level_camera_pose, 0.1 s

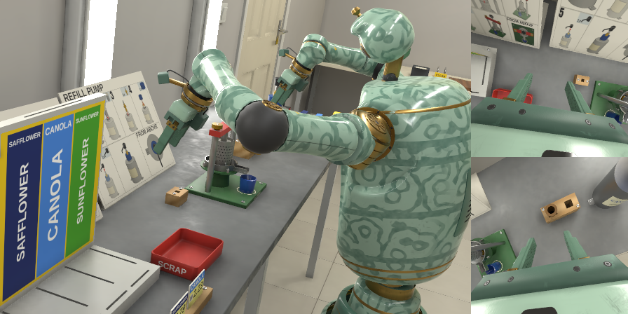R 202 425 1875, -36 91 22, 51 0 86, 56. L -92 433 1307, -39 91 14, 36 1 93, 66. Base. Camera 639, 5 32 95, 99 -15 0
R550606719464591522551500586056 L477608577461591514536501593066 B500500500

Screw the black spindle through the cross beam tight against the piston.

done
